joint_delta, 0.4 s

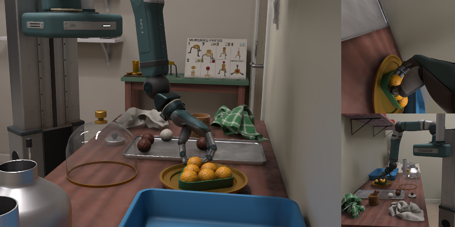R joints -4 78 93 -40 -40, 647 28 56, 33 -37 -87, 82 57 7, 36, tips 16 21 125, 21 71 125, 4 72 125. Torso joints 953. Camera 1352 -769 419, -69 69 -22, 70 71 1

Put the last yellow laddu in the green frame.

R500502499499500497t499500500i500499500m500499500
